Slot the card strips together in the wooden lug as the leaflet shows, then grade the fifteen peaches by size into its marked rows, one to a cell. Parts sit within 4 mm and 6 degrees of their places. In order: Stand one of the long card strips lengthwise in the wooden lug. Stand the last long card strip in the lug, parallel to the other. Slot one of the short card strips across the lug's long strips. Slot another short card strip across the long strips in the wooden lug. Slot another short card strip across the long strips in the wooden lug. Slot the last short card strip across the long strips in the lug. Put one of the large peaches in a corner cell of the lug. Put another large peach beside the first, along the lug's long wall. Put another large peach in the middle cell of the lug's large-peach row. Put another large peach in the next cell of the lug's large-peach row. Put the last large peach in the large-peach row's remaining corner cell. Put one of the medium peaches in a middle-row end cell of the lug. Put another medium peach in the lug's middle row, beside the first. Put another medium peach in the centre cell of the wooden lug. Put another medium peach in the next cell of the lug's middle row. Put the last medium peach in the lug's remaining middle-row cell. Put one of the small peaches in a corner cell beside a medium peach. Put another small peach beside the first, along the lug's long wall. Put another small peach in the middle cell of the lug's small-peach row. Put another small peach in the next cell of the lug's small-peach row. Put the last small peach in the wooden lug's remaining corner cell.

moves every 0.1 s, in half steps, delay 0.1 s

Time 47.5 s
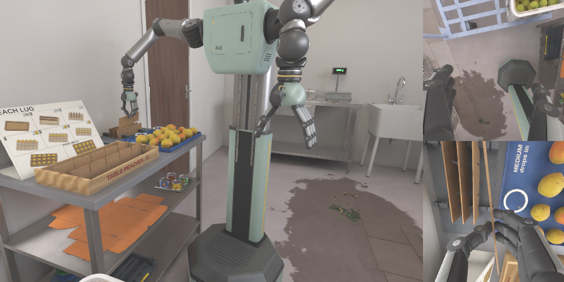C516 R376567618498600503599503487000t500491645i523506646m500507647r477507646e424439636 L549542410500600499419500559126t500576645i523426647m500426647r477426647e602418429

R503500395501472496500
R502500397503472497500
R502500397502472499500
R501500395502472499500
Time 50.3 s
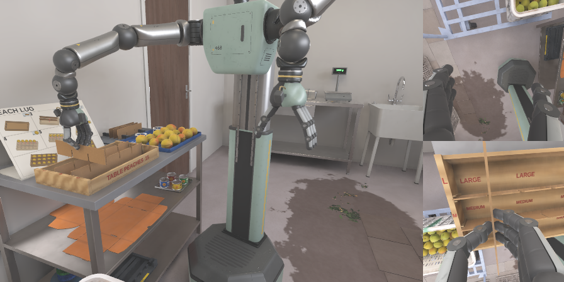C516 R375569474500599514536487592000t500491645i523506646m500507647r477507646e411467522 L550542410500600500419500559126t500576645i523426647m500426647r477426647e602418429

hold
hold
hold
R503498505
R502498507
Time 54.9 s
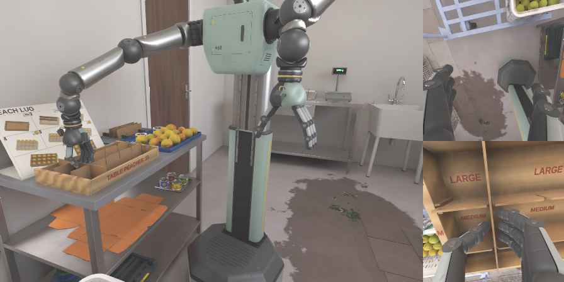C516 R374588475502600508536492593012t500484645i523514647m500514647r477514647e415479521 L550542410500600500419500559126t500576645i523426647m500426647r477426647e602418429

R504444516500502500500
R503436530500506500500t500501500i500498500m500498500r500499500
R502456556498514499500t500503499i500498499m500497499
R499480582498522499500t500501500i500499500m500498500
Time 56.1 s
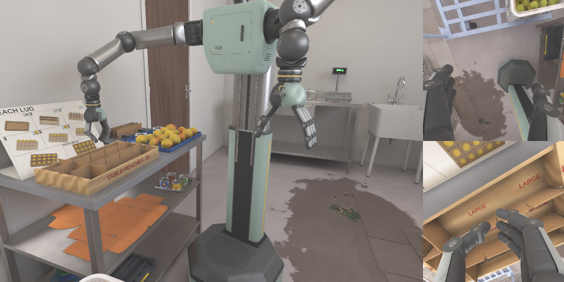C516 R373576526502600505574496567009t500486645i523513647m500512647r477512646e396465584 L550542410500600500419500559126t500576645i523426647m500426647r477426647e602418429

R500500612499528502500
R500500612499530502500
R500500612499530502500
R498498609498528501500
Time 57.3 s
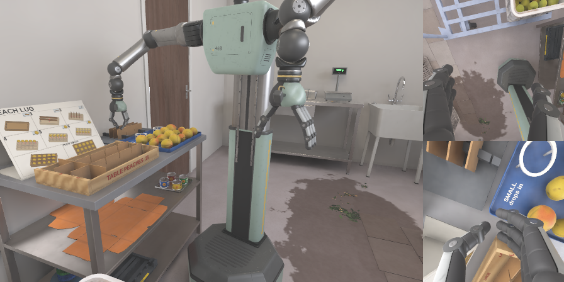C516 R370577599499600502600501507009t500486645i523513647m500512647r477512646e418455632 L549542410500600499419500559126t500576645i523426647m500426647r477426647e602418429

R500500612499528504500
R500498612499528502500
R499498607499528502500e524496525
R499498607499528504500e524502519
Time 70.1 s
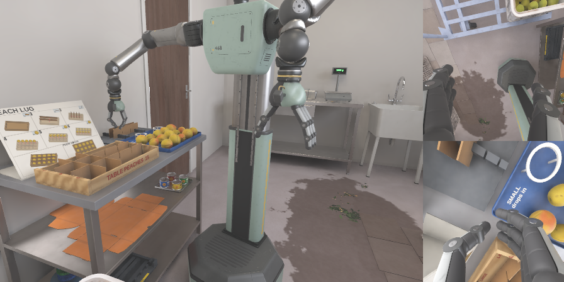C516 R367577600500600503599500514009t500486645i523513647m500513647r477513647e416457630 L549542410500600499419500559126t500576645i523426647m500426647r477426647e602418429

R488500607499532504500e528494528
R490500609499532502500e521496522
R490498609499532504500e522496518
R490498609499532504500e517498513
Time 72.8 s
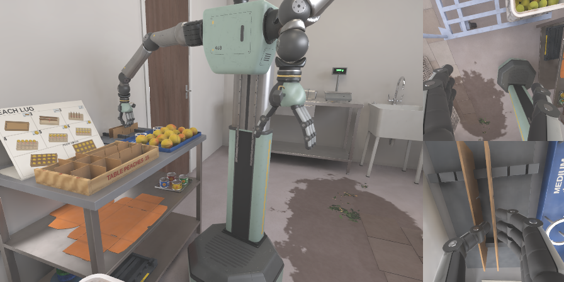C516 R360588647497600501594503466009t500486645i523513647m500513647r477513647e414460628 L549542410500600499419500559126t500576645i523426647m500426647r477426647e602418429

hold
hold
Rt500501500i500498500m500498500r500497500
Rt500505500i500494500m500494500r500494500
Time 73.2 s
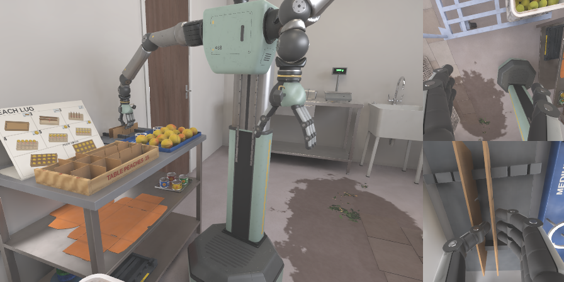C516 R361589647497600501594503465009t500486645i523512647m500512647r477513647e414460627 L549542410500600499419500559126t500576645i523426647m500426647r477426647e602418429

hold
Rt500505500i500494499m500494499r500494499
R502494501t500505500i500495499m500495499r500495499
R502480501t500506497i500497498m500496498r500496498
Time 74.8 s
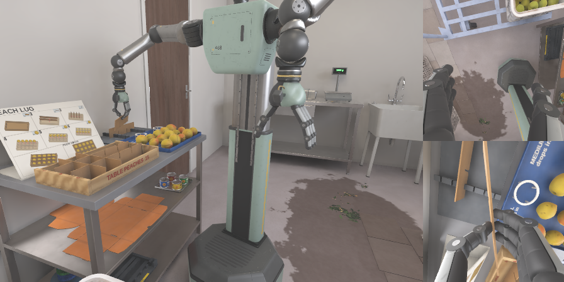C516 R369567608500600504599500511000t500491644i523506646m500506646r477506647e421449635 L549542410500600499419500559126t500576645i523426647m500426647r477426647e602418429

R526500393503466497500
R526498393503466497500
R526498395503466497500
R526500395503464497500
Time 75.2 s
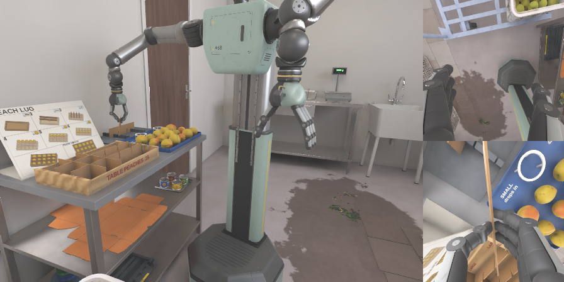C516 R374567584501600506593497537000t500491644i523506646m500506646r477506647e413453627 L549542410500600499419500559126t500576645i523426647m500426647r477426647e602418429

R525500397501464496500
R526500395501466496500
R526500395503466497500
R524498393503466497500e459530421
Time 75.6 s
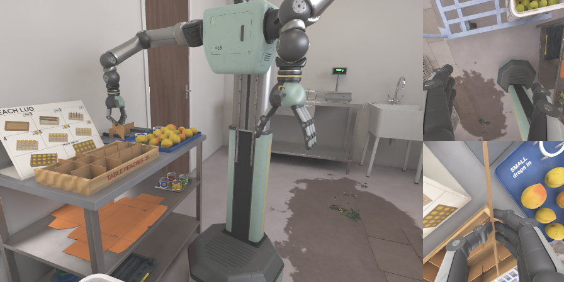C516 R379567561501600508580494560000t500491644i523506646m500506646r477506647e405460614 L549542410500600499419500559126t500576645i523426647m500426647r477426647e602418429

R524498393503466497500e461526411
R524498395503464497500
R527500398503464497500
R525500397502466499500e477514399
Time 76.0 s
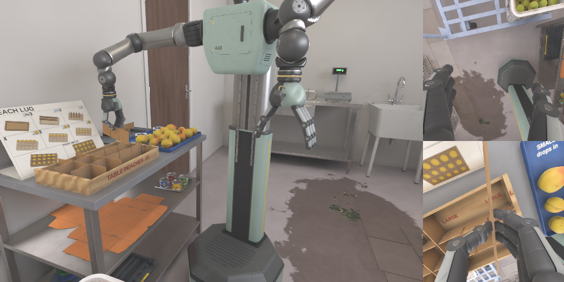C516 R384567537501599511560490579000t500491644i523506646m500506646r477506647e398466595 L549542410500600499419500559126t500576645i523426647m500426647r477426647e602418429

R527500398503466497500e481500392
R523498407501470496500e486488395
R518500424501476498500e493484409
R513506452500482500500e498486437
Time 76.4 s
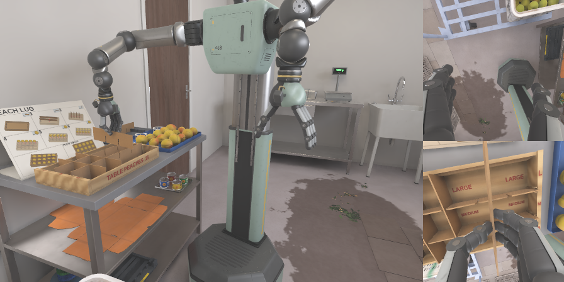C516 R388567518501599513542488590000t500491644i523506646m500506646r477506647e395465578 L549542410500600499419500559126t500576645i523426647m500426647r477426647e602418429

R508512477500490500500e500494461
R503510495e501502482
hold
hold
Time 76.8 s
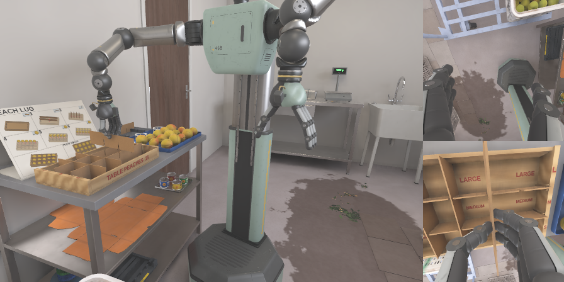C516 R390569513500599513536488592000t500491644i523506646m500506646r477506647e395463569 L550542410500600499419500559126t500576645i523426647m500426647r477426647e602418429

R502498501
R502500501
R500508500499498502500
R499516502
R499526504
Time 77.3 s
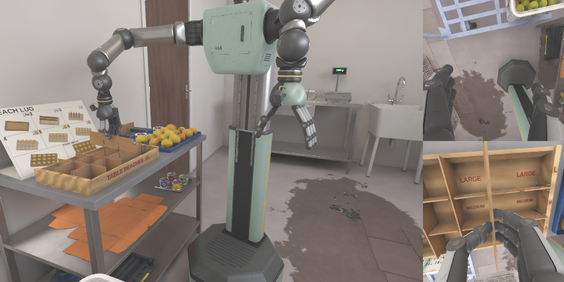C516 R390571513499599513536488593000t500491644i523506646m500506646r477506647e395464568 L550542410500600500419500559126t500576645i523426647m500426647r477426647e602418429

R497532503
R499530502
R501522502
R504512501
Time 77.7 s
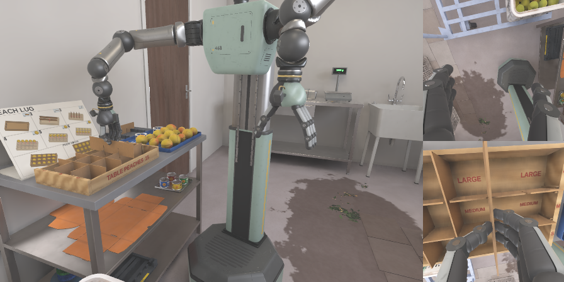C516 R389577513499599513536488593000t500491644i523506646m500506646r477506647e395467566 L549542410500600499419500559126t500576645i523426647m500426647r477426647e602418429

R506504502
R502502501499498498500
R499504504497500495500
R497506503497500495500
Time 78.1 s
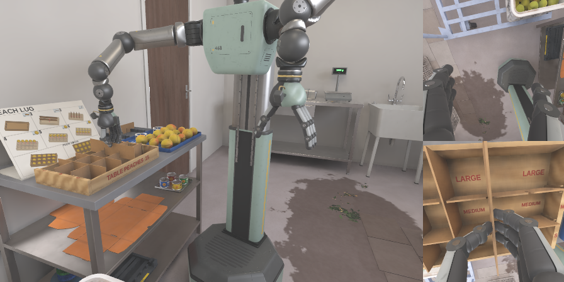C516 R390579513500599513535488593000t500491644i523506646m500506646r477506647e395468566 L550542410500600499419500559126t500576645i523426647m500426647r477426647e602418429

R495510503499500496500
R497518503
R501528504
R501530502
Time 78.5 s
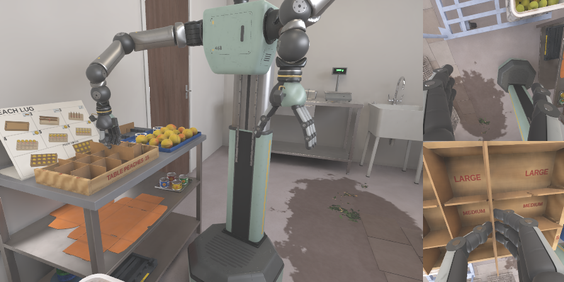C516 R389582513503599512535488593000t500491644i523506646m500506646r477506647e395469566 L549542410500600499419500559126t500576645i523426647m500426647r477426647e602418429

R499528502498500499500
R499520502
R501510502
R501504502
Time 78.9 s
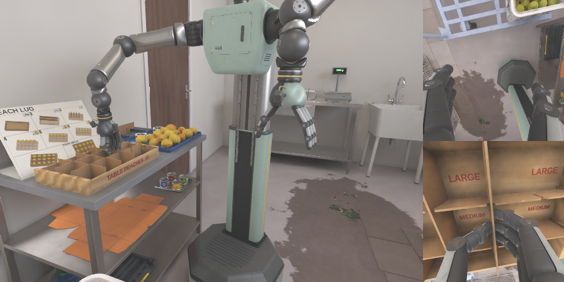C516 R389588513504599511535488593000t500491644i523506646m500506646r477506647e396473564 L550542410500600499419500559126t500576645i523426647m500426647r477426647e602418429

hold
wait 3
Rt500508497i500495498m500495498r500495498
Rt500499500i500499500m500499500r500499500
Ri500501500m500501500r500501500
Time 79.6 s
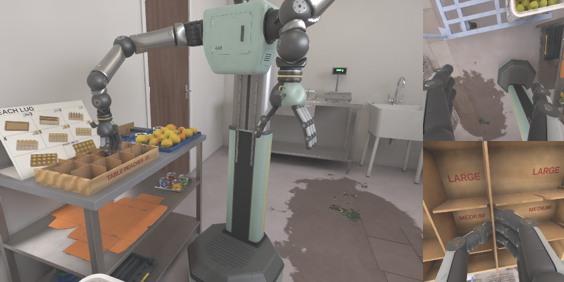C516 R389589513504599511535488593000t500491644i523506646m500507647r477507647e396473564 L550542410500600499419500559126t500576645i523426647m500426647r477426647e602418429

hold
Rt500500499i500501500m500501500r500501500
Rt500499500i500501500m500501500r500501500
Rt500495500i500506500m500506500r500506500
Rt500493500r500506499
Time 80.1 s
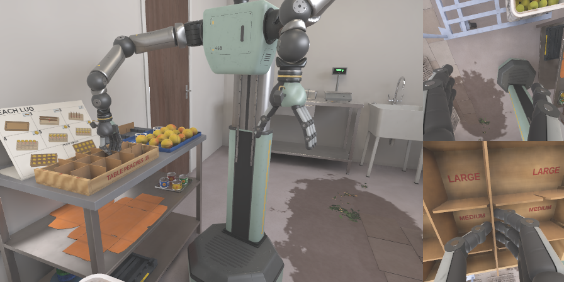C516 R389589514504599511535488593003t500488644i523509647m500509647r477509647e396473564 L549542410500600499419500559126t500576645i523426647m500426647r477426647e602418429

hold
Rt500498501
R502490501
R502472501
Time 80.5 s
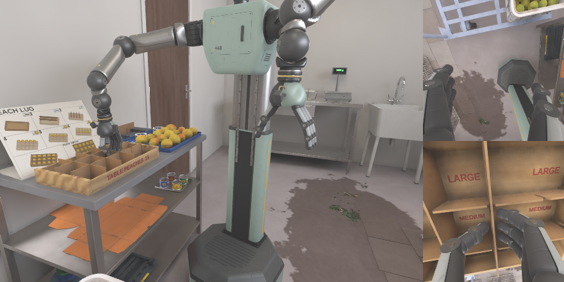C516 R389588513504599511535488593013t500483645i523514647m500514647r477514646e396472565 L549542410500600499419500559126t500576645i523426647m500426647r477426647e602418429

R500452506500502500500t500501500
R498438514500504500500
R494444531500510500500i500499500m500499500r500501501
R487466557499518502500t500504499i500498499m500497499r500499500
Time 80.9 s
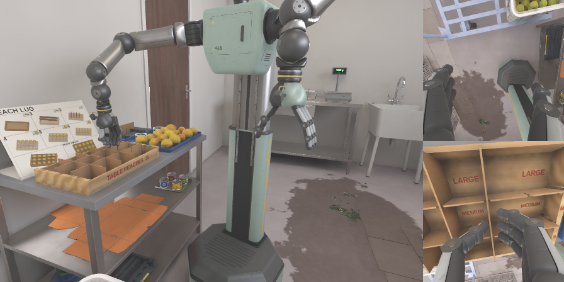C516 R388577517504599511539489592012t500484645i523514647m500514647r477514646e395467572 L550542410500600500419500559126t500576645i523426647m500426647r477426647e602418429

R481488582499526502500t500502500i500499500m500499500
R476496597499532502500i500499500m500499500r500499500
R474500605499534502500r500498500
R474502607499534502500r500499500
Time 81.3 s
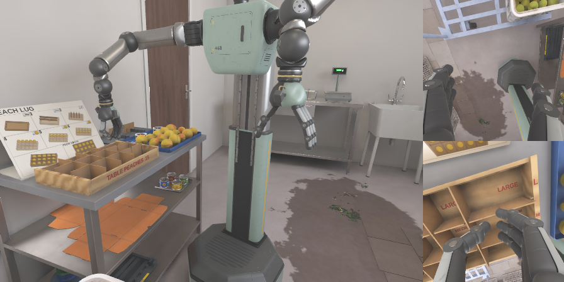C516 R382575537504599510559490580009t500486645i523513647m500512647r477514646e397465591 L549542410500600499419500559126t500576645i523426647m500426647r477426647e602418429

R477500604498534501500
R476498605499534504500
R474500605499534504500
R474500605499534504500
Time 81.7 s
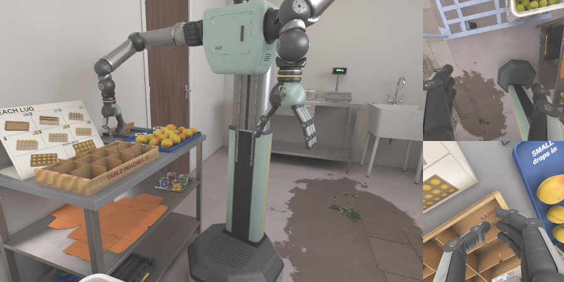C516 R377576560504600507578492562009t500486645i523512647m500512647r477513646e402462609 L549542410500600499419500559126t500576645i523426647m500426647r477426647e602418429

R476500605499534502500
R474500605499534504500
R476500605499534504500
R476500607499534504500
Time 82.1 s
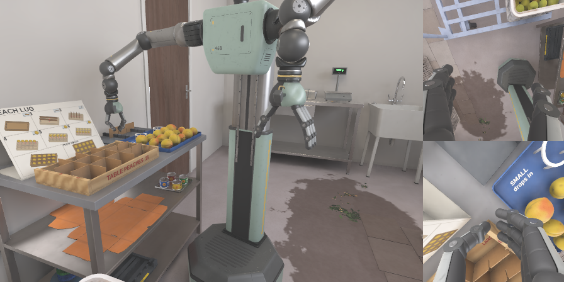C516 R371577583504600505592494540009t500486645i523512647m500512647r477513646e409459622 L549542410500600499419500559126t500576645i523426647m500426647r477426647e602418429

R476498605497534503500
R474498607497534503500
R474500605499534504500e520498526 Le497500497
R476500605499536504500
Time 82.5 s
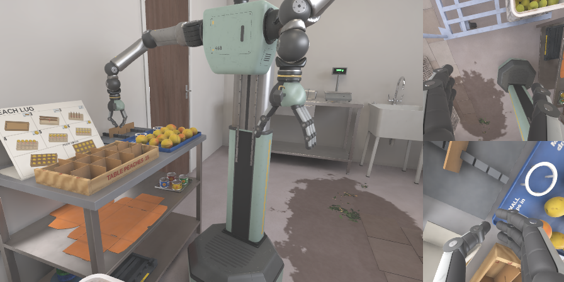C516 R365577604503600503598496518009t500486645i523512647m500512647r477513646e414456627 L549542410500600499419500559126t500576645i523426647m500426647r477426647e602418429

R477498602499534504500
R478500608499534502500
R474498605499534504500
R476498605499534504500
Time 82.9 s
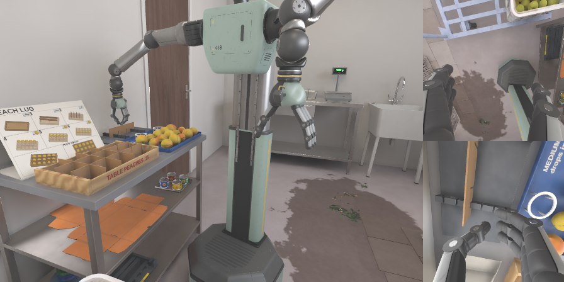C516 R358577630502600501599498488009t500486645i523512647m500512647r477513646e416456630 L549542410500600499419500559126t500576645i523426647m500426647r477426647e602418428

R478498598499532504500
R480498584499528504500
R486504560501520502500
R493514533501510502500
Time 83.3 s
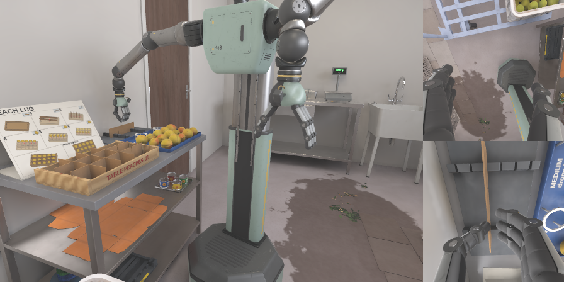C516 R354578648500600500594500467009t500486645i523512647m500512647r477513646e413459627 L549542410500600499419500559126t500576645i523426647m500426647r477426647e602418428

R498514514
R503506505500500500500
hold
hold
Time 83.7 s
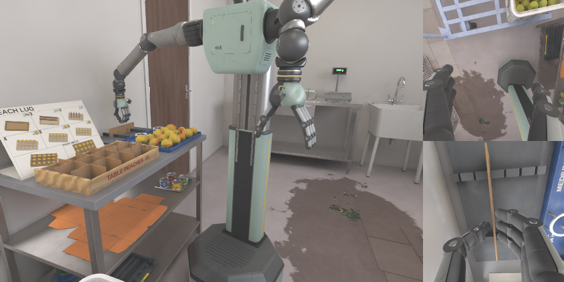C516 R353581650500600500594500466009t500486645i523512647m500512647r477513646e412460625 L549542410500600499419500559126t500576645i523426647m500426647r477426647e602418428

hold
R499508498
R497520495
R499526496
R501530498
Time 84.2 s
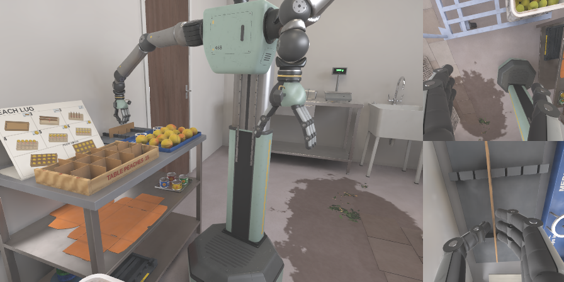C516 R353584649500600500594500466009t500486645i523512647m500512647r477513646e410463621 L549542410500600499419500559126t500576645i523426647m500426647r477426647e602418428

R501528502
R504522501
R504512501
hold
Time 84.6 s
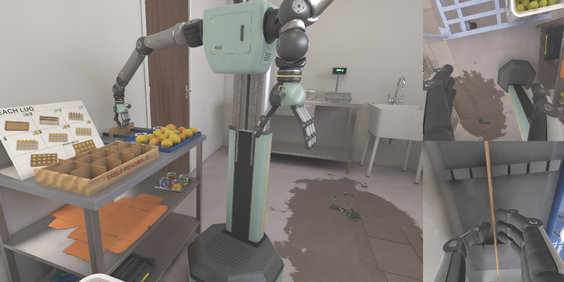C516 R353590649501600500594500466009t500486645i523512647m500512647r477513646e408467617 L549542410500600499419500559126t500576645i523426647m500426647r477426647e602418428

hold
Rt500502500i500498500m500498500r500499500
Rt500505500i500495500m500495500r500495500
Rt500505500i500495500m500495500
Rt500505500i500495500m500495500r500495500
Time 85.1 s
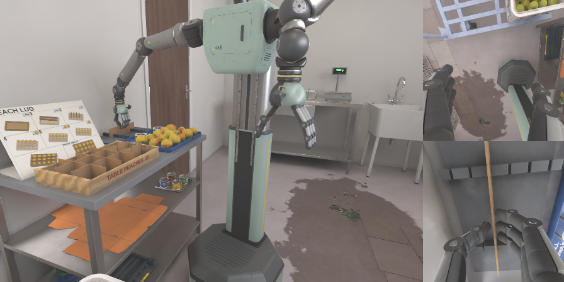C516 R353590649500600500594500466004t500488645i523510647m500510647r477511647e408467617 L549542410500600499419500559126t500576645i523426647m500426647r477426647e602418428

R504496501t500505500i500495500m500495500r500495500
R504482501t500501499i500499499m500499499r500500499
R502462501t500508496i500496498m500496498r500497498
R502438499t500515492i500493496m500492496r500494497
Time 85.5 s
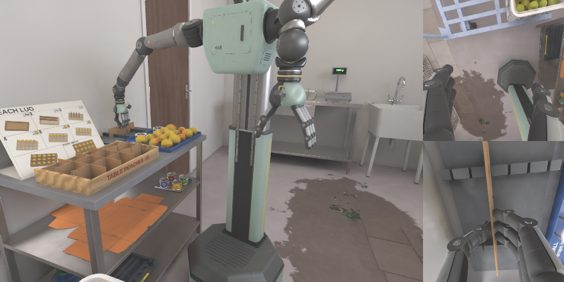C516 R352588649500600500594500466000t500490646i523508647m500508647r477508647e409464620 L549542410500600499419500559126t500576645i523426647m500426647r477426647e602418428

R505418495t500519489i500490495m500490495r500491496e532456550
R515416481501494498500t500518490m500490495e532450544
R520422464501486498500t500517491r500491496e531448539
R523452438501476498500
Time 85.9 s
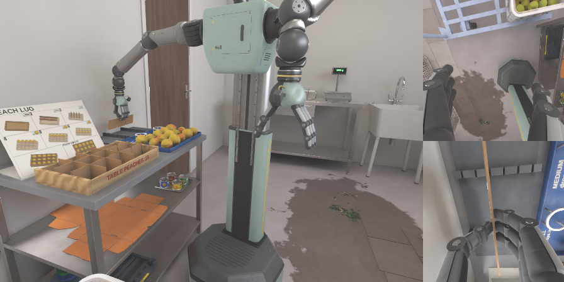C516 R354574648500600500595500467000t500492644i523507646m500507646r477508646e415456629 L549542410500600499419501559126t500576645i523426647m500426647r477426647e602418428

R530482419503470497500i500491496
R535496408503466497500
R535500408503466497500
R537500406501464496500
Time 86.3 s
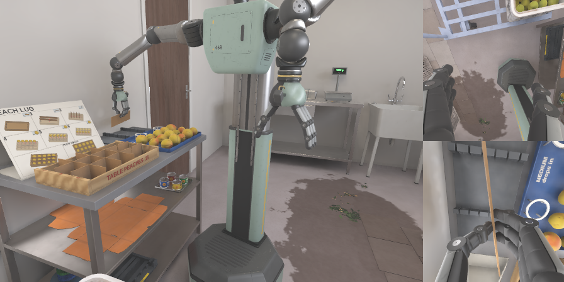C516 R360568631501600502599499488000t500492644i523507646m500507646r477508646e419449633 L549542410500600499419500559126t500576645i523426647m500426647r477426647e602418428

R539498409501464496500
R537498406501464498500
R537500406502464499500
R537500406503466497500
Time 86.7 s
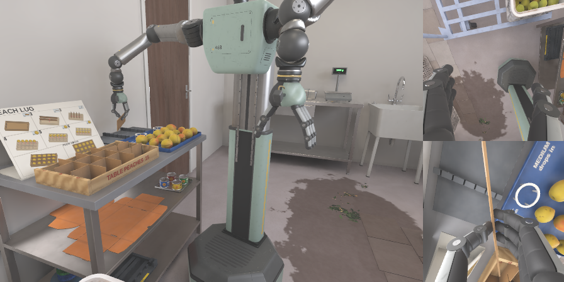C516 R368568608502600504598497520000t500492644i523507646m500507646r477508646e418449632 L549542410500600499419500559126t500576645i523426647m500426647r477426647e602418428

R537500406501466496500
R538500404501464496500
R537498408503466497500
R537498406503466497500
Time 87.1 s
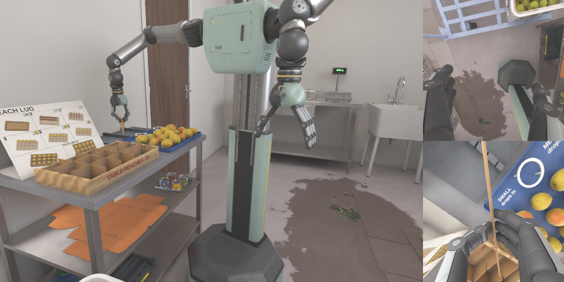C516 R376568587503600507589494545000t500492644i523507646m500507646r477508646e413452626 L549542410500600499419500559126t500576645i523426647m500426647r477426647e602418428

R537498406501464498500
R537498406501464498500
R539500407503464497500
R539500407503464497500
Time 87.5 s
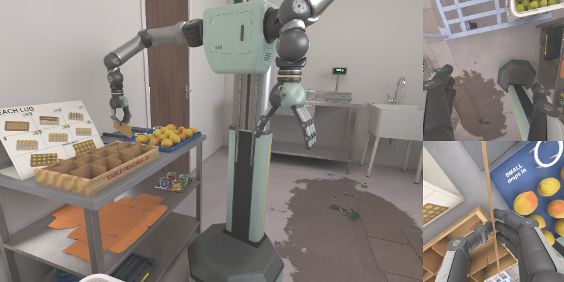C516 R383568569502600509575493565000t500492644i523507646m500507646r477508646e408457619 L549542410500600499419500559126t500576645i523426647m500426647r477426647e602418428

R537500408502466499500e466530431
R537498406502464499500
R534496410502466499500
R533500424503470497500
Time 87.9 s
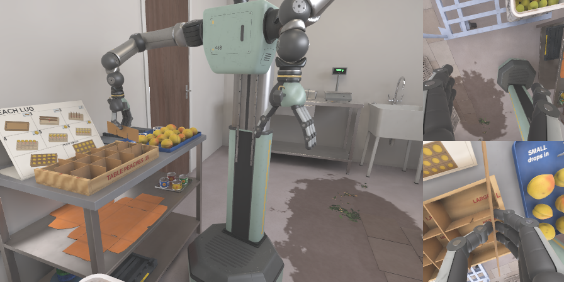C516 R390568548501599511554490583000t500492644i523507646m500507646r477508646e401464604 L549542410500600499419500559126t500576645i523426647m500426647r477426647e602418429

R528502435501476498500e483514431
R519508459500484500500e489506449
R509512480500492500500e494504469
R503510495e498504485
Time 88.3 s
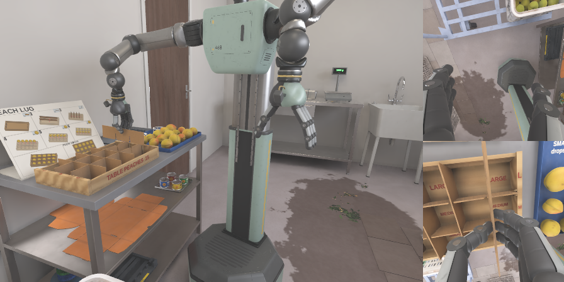C516 R396569533499599513537488592000t500492644i523507646m500507646r477508646e397468590 L549542410500600500419500559126t500576645i523426647m500426647r477426647e602418429

hold
hold
hold
R502498501
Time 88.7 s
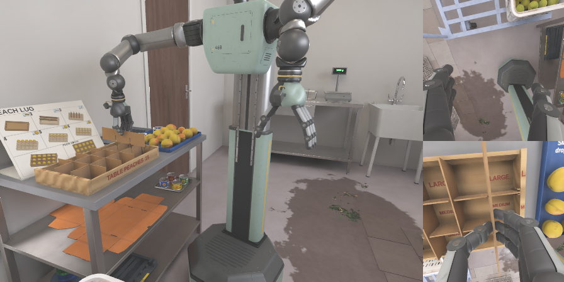C516 R396570533500599513537488592000t500492644i523507646m500507646r477508646e397468589 L549542410500600499419500559126t500576645i523426647m500426647r477426647e602418429

R502498501500498500500
R504502501
R508510500498500501500
R508522500
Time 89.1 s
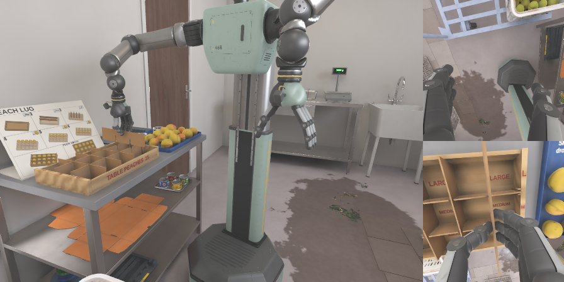C516 R397571532499599513536488592000t500492644i523507646m500507646r477508646e397468589 L549542410500600499419500559126t500576645i523426647m500426647r477426647e602418429

R503532503t500516492m500489495r500490495
R499532502
R502526501499500502500
R504516501
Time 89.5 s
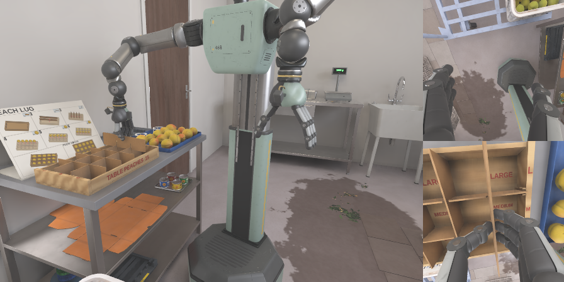C516 R397578532499599512537489592000t500492644i523507646m500507646r477507646e397471588 L549542410500600499419500559126t500576645i523426647m500426647r477426647e602418429

R506506502
R504504501499500498500
R500504500497500495500
R498506501497500495500
